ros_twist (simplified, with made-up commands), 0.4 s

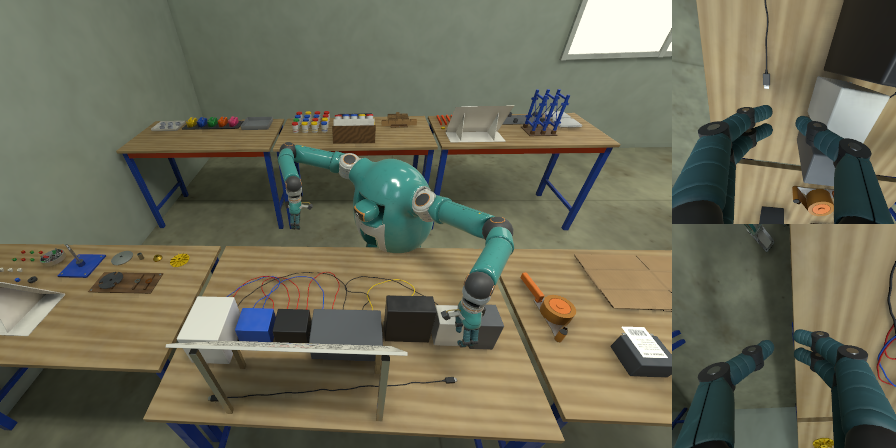R 379 -251 992, 3 -4 -100, 72 70 -1, 21, tips 0 -20 145, 12 18 147, -12 19 146. L 375 635 1063, -1 1 -100, -61 -79 0, 25, tips 0 22 146, 12 -21 147, -12 -20 147. Base. Camera 1003 818 1966, -49 -60 -63, -75 66 -4

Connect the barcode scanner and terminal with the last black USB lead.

right_twist: {linear: {x: 0.000, y: 0.000, z: 0.000}, angular: {x: 0.00, y: 0.00, z: 0.00}}
right_gripper: {position: 0.021}
right_thumb: {thumb_x: 0.000, thumb_y: 0.000, thumb_z: 0.000}
right_index: {index_x: 0.000, index_y: 0.000, index_z: 0.000}
right_middle: {middle_x: 0.000, middle_y: 0.000, middle_z: 0.000}
left_twist: {linear: {x: 0.045, y: 0.053, z: -0.195}, angular: {x: 0.03, y: 0.02, z: 0.00}}
left_gripper: {position: 0.025}
left_thumb: {thumb_x: 0.000, thumb_y: 0.000, thumb_z: 0.000}
left_index: {index_x: 0.000, index_y: 0.000, index_z: 0.000}
left_middle: {middle_x: 0.000, middle_y: 0.000, middle_z: 0.000}
cmd_vel: {linear: {x: 0.000, y: 0.000}, angular: {z: 0.000}}
